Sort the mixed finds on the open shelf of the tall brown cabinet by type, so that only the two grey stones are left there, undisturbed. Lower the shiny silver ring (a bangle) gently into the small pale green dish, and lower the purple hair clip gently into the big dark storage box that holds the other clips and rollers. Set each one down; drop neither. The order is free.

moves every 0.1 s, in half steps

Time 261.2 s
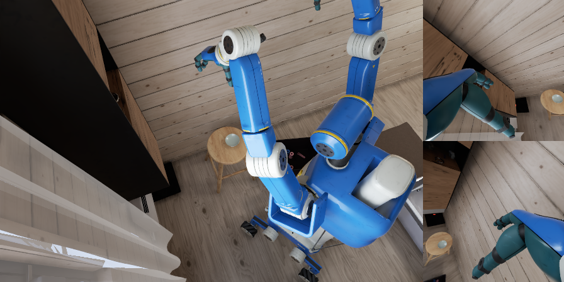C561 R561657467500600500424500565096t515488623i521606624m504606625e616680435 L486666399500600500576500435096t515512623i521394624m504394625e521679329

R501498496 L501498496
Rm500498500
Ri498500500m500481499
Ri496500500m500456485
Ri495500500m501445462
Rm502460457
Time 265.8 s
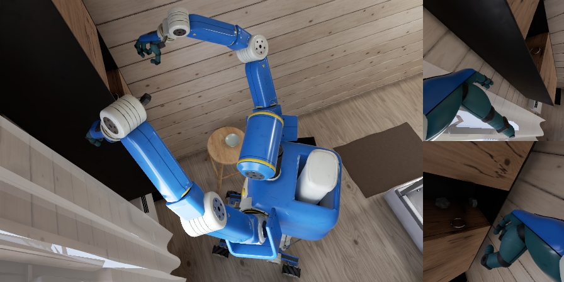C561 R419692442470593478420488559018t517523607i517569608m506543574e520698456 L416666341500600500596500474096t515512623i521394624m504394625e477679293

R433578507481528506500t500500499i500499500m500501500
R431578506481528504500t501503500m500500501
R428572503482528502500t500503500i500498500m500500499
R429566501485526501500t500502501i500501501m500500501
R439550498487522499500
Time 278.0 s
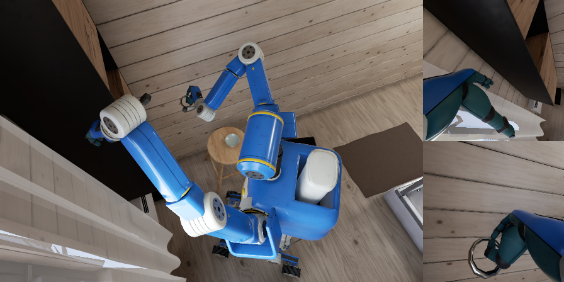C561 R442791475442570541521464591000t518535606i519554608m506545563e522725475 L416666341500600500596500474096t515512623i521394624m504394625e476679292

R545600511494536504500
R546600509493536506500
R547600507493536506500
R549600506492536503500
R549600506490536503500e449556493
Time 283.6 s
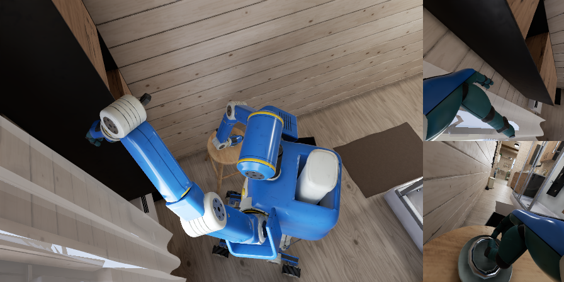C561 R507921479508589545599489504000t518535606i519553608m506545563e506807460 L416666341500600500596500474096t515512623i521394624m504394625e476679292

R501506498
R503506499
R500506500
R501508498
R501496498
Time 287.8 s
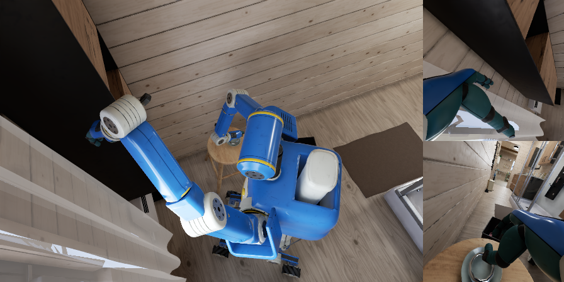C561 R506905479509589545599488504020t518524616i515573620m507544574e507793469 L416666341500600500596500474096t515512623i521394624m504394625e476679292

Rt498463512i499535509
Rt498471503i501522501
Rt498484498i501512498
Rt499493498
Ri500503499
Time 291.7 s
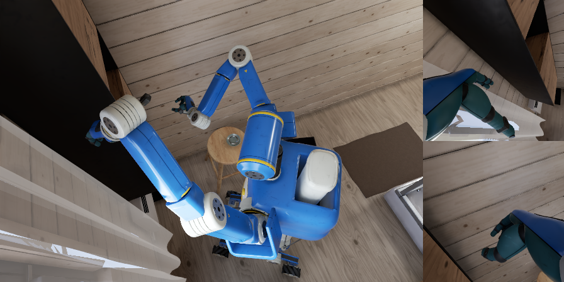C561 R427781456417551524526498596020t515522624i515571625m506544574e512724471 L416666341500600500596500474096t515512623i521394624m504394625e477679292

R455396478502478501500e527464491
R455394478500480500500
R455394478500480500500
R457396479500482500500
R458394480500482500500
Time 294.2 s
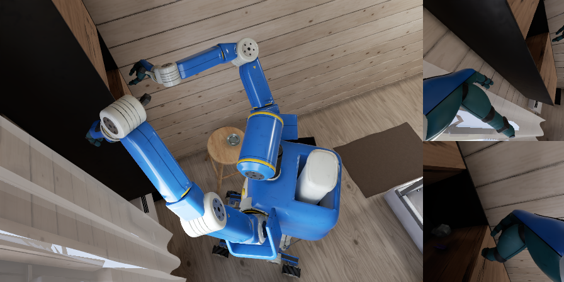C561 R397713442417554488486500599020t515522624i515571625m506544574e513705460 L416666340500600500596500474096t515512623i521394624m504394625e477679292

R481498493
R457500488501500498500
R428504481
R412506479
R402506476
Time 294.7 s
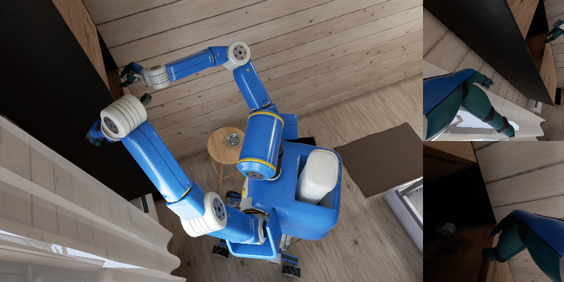C561 R387713440418555488486500599020t515522625i515571625m506544574e502704454 L416666341500600500597500474096t515512623i521394624m504394625e477679292

R400504477e417506438
R402504476
R402504476502500501500
R405508479
R411508481503500499500
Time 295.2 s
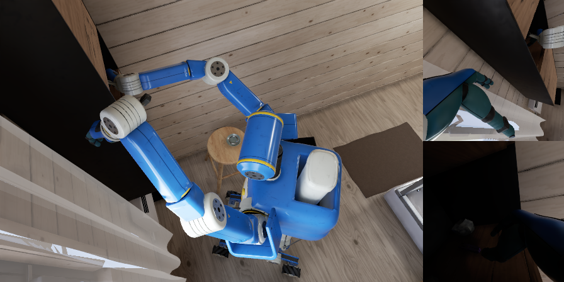C561 R360716435418556488486500599020t515522624i515571625m506544574e481708438 L416666340500600500596500474096t515512623i521394624m504394625e477679292

R427508483
R447506486500500500500
R473500492
hold
hold
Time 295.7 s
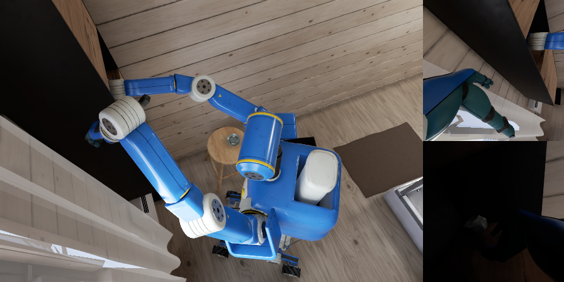C561 R347718432419557488486500599020t515522624i515571625m506544574e470715425 L416667340500600500596500474096t515512623i521394624m504394625e477679292

hold
hold
hold
hold
R504498501
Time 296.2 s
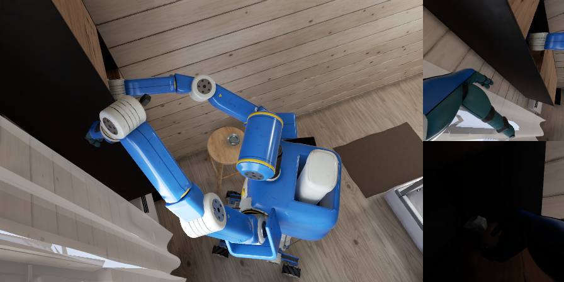C561 R348718432419557488486500599020t515522624i515571625m506544574e470715425 L416666340500600500597500474096t515512623i521394624m504394625e477679292

hold
hold
hold
hold
R501498498501500498500
R498502499502500494500
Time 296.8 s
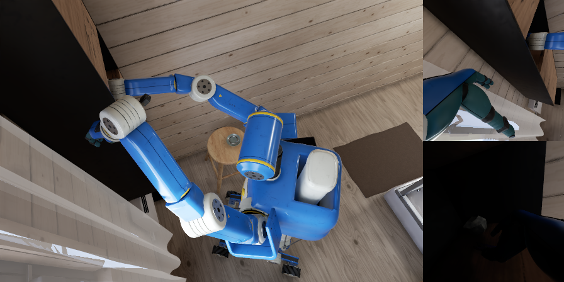C561 R347718432419558489486500599020t515522625i515571625m506544574e470715425 L416666340500600500597500474096t515512623i521394624m504394625e477679292

R494504498502500494500
R494504498500500494500
R494504498500500494500
R496504499
R499506497501500498500
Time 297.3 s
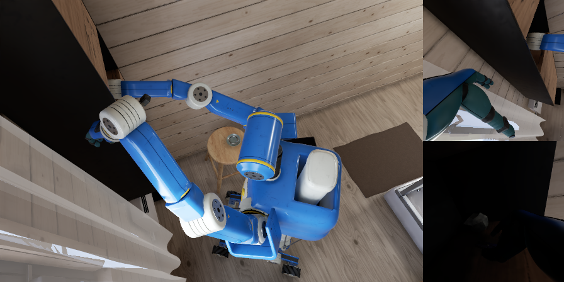C561 R345720432422562489486500599020t515522624i515571625m506544574e466718418 L416666340500600500596500474096t515512623i521394624m504394625e477679292

R502506501
R504508500
R506508502
R504508500
R504506500
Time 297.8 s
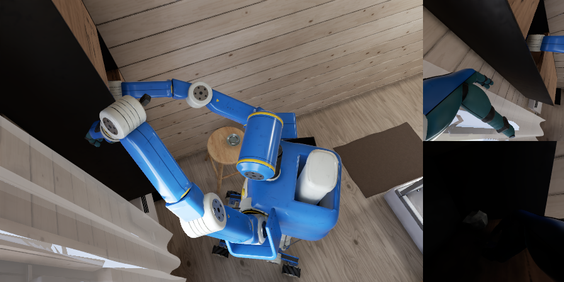C561 R345722432422561489486500599020t516522624i515571625m506544574e467718420 L416666340500600500596500474096t515512623i521394624m504394625e477679292

R504508500
R503498499
hold
hold
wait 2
Rt498499500
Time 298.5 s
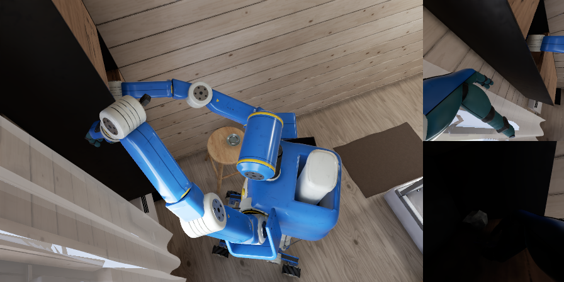C561 R345722432422562489486500599020t516523624i515571625m506544574e467718420 L416666340500600500597500474096t515512623i521394624m504394625e477679292

Rt498501500
Rt499505500i500496500
R504500501
R504502501t499505500i500496500
Rt499505500i500496500
Rt499505500i500496500
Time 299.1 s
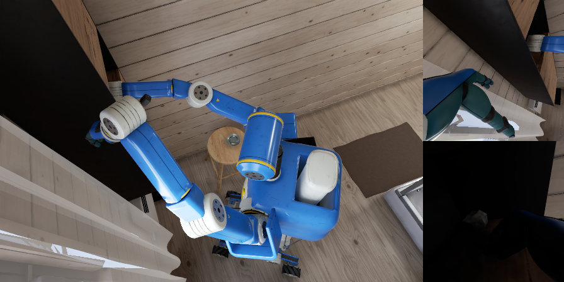C561 R346722432422561489486500599012t516528625i515567625m506544574e467718421 L416666340500600500596500474096t515512623i521394624m504394625e477679292

Rt499505500i500495500
R502502501t499506500i500495500
Rt499506500i500495500
Rt498506500i500494500
Rt498506500i500494500
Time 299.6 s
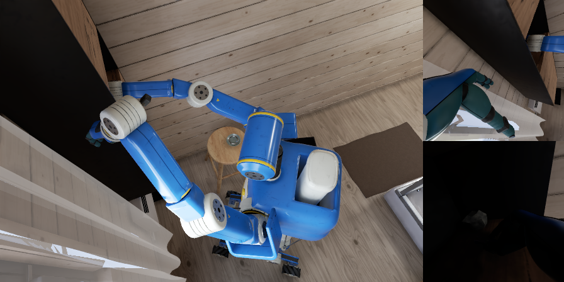C561 R346722432422561489486500599003t517535625i516562626m506544574e467718421 L416666340500600500596500474096t515512623i521394624m504394625e477679292

R501504498t499504499i500496499
Rt499509497i501491497m500500498
Rt500513495i502487495m500500497
Rt500514495i502486495m500500497
Rt500515495i502485495m500500497
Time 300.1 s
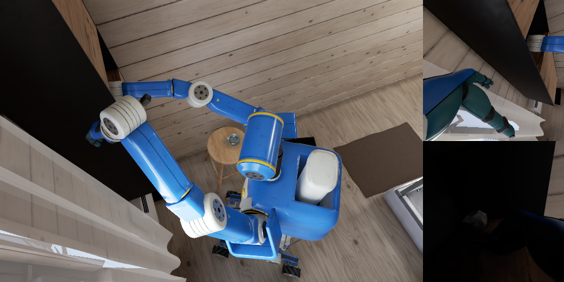C561 R346722432422561489486500599001t517536625i516560626m506544571e467718421 L416666340500600500596500474096t515512623i521394624m504394625e477679292

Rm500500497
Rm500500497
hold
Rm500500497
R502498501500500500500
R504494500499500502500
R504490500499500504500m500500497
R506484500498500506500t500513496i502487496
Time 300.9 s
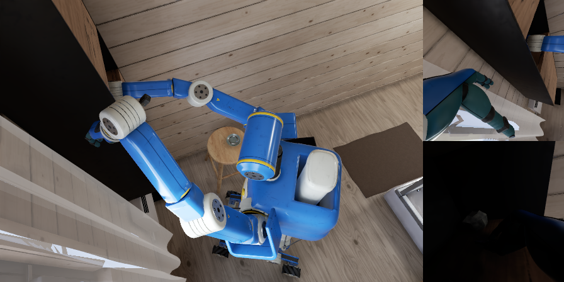C561 R346722432421561489486500599001t516536625i515560626m507544565e467718421 L416667340500600500597500474096t515512623i521394624m504394625e477679292

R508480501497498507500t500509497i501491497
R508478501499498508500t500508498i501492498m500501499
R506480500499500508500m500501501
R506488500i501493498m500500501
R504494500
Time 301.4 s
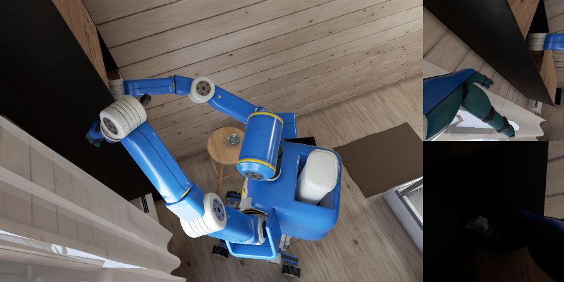C561 R346718432418556488486500599000t516537625i516559626m507545564e469716424 L416666340500600500596500474096t515512623i521394624m504394625e477679292

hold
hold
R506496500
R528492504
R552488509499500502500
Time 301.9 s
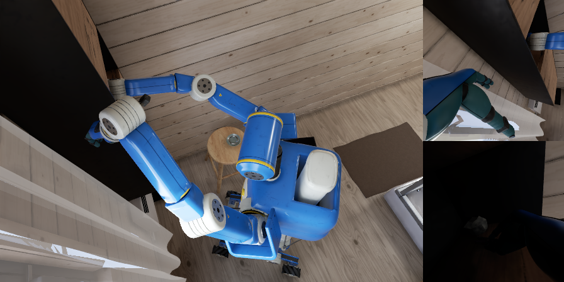C561 R349718433418556488486500599000t515537625i516559626m507544564e471715426 L415667340500600500596500474096t515512623i521394624m504394625e477679292

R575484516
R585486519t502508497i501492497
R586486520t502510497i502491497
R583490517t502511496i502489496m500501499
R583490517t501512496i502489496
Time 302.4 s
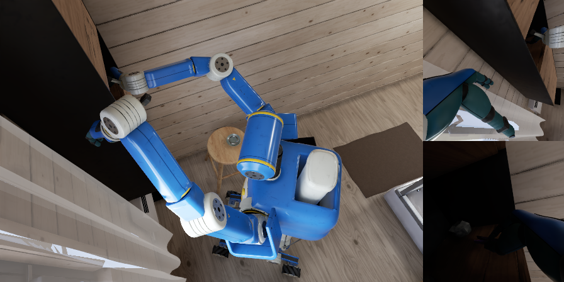C561 R369715437417555488486500599000t516538624i516559625m507545564e487707444 L416666340500600500596500474096t515512623i521394624m504394625e477679292

R583492517t501513495i501488496
R584490515t501514495i502487496m500500499
R584490515
R584488515t501512496
R585490518i502486495
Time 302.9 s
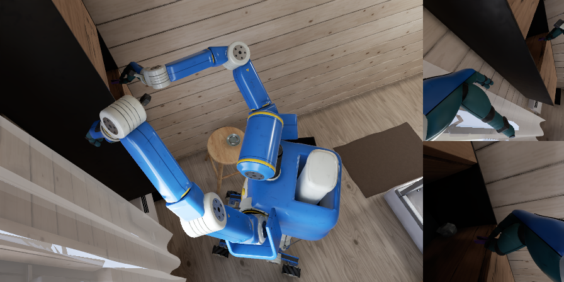C561 R387713440417555488486500599000t517538624i516559626m507545563e504705456 L416666340500600500596500474096t515512623i521394624m504394625e477679292

R585492519e571502538
R584494521e570506535
R576496520e563510531
R562496517
R537496510
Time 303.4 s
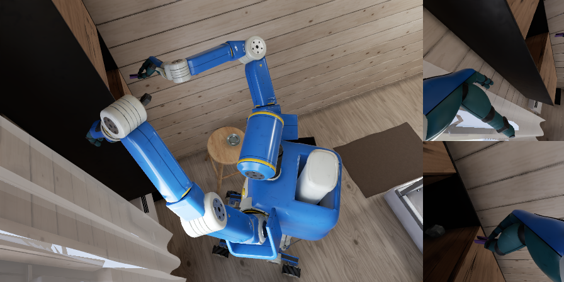C561 R407713446417555488486500599000t517538624i516559625m507545563e520707464 L416666341500600500596500474096t515512623i521394624m504394625e477679292

hold
Rt501509497i502491497
Rt500506498i501494498
Rm500500501
Rm500499502
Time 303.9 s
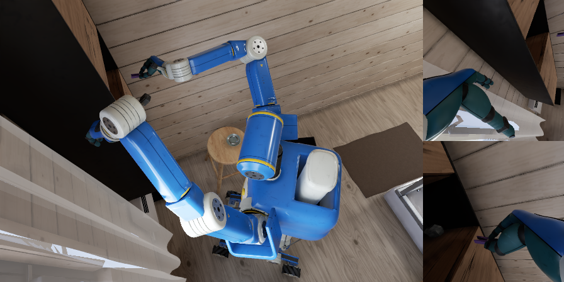C561 R407713446418555488486500599000t516538624i516559626m507545563e522707465 L416666340500600500596500474096t515512623i521394624m504394625e476679292

hold
R503496497
hold
hold
B497499498
B490496491
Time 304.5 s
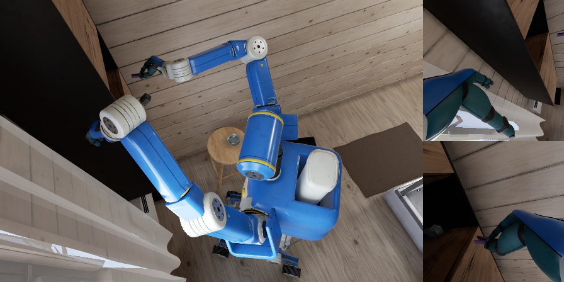C561 R408713446418555488486500599000t516538624i516559626m507544565e522707465 L416667341500600500596500473096t515512623i521394624m504394625e477679293

B479492481
B467489472
R518492505 B456485463
B448483455
B441481449
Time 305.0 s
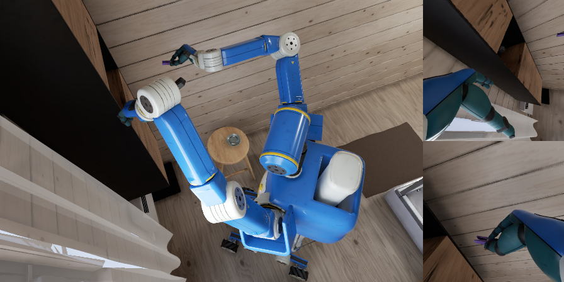C561 R445713463417555499499500600000t516538624i516559626m507544565e555707467 L439666357500600500592500461096t515512623i521394624m504394625e491679301

B436480446
B435480445
B435480445
B439481447
B444482451
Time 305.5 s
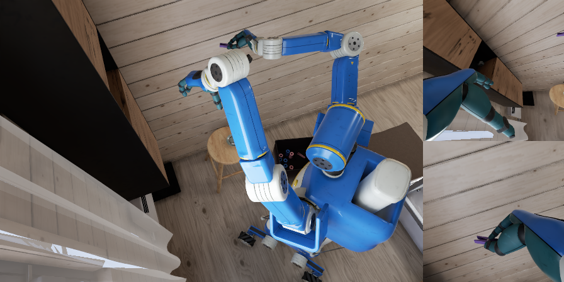C561 R500712479417555513516501599000t516538624i516559626m507544565e613707462 L476666376500600500584500446096t515512623i521394624m504394625e518679311

B451484457
B461487466
Rt501506499 B472490476
B483494485
hold
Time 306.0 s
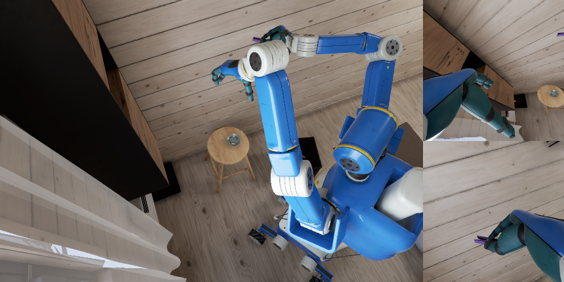C561 R536712483419555523527500596000t517537625i516559625m507544565e645707454 L500666384500600500577500437096t515512623i521394624m504394625e534679315

hold
hold
hold
hold
hold
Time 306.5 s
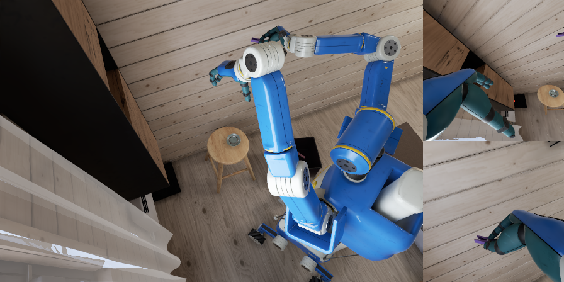C561 R534713483420555523527500596000t517537625i516559625m507544565e646707454 L498666384500600500577500437096t515512623i521394624m504394625e534679315

hold
hold
hold
hold
hold
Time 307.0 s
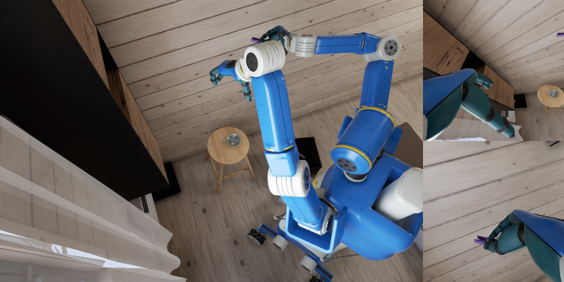C561 R534713484420555523527500596001t517536625i516560626m507544565e646707454 L498667384500600500577500437096t515512623i521394624m504394625e534679315

hold
R501502496 L501502496e499506502
R501508498e498512499 L501510496e499512502
R501516498e498520499 L500518496e499520502
R501522498e498526499 L501524496e499528504
